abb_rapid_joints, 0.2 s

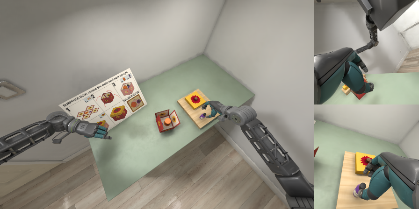R joints 1 55 -10 115 51 -58 23, 499 -318 110, -1 18 -98, 99 13 1, 44, tips 15 17 124, 24 76 126, 6 76 125, -10 40 66. L joints 92 84 -123 109 -17 69 65, 325 257 183, -14 -60 -79, 14 77 -62, 20, tips 15 -23 124, 15 -72 126, 6 -43 74, -10 -41 66. Torso joints 469. Base. Head 0 62. Camera 224 0 734, 47 0 -88, 0 -100 0
T_ROB_R: MoveAbsJ [0.8,55.0,-10.0,114.7,50.9,-58.5,22.8], vmax, fine, tool0;
T_ROB_R: g_MoveTo 43.9;
T_ROB_R: Set_thumb [15.2,17.2,124.3];
T_ROB_R: Set_index [24.0,76.2,125.5];
T_ROB_R: Set_middle [5.9,76.1,125.0];
T_ROB_R: Set_ring [-9.8,40.4,66.1];
T_ROB_L: MoveAbsJ [91.7,84.3,-122.7,109.5,-16.7,68.7,65.4], vmax, fine, tool0;
T_ROB_L: g_MoveTo 19.5;
T_ROB_L: Set_thumb [14.9,-23.2,124.0];
T_ROB_L: Set_index [15.1,-72.0,125.9];
T_ROB_L: Set_middle [6.4,-43.5,74.2];
T_ROB_L: Set_ring [-9.8,-40.6,65.7];
Set_torso [469.1];
Set_base [0.0,0.0,0.0];
Set_head [0.0,62.1];

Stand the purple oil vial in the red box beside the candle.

T_ROB_R: MoveAbsJ [-0.7,55.0,-9.8,114.6,50.3,-57.2,22.7], vmax, fine, tool0;
T_ROB_R: Set_thumb [15.2,17.1,124.3];
T_ROB_R: Set_index [23.8,75.7,125.5];
T_ROB_R: Set_ring [-9.8,40.4,66.2];
T_ROB_L: g_MoveTo 20.0;
T_ROB_L: Set_thumb [14.8,-22.8,124.6];
T_ROB_L: Set_index [15.0,-71.6,125.8];
T_ROB_L: Set_ring [-9.8,-40.6,65.8];
Set_base [0.1,-0.1,0.0];
Set_head [0.2,62.0];
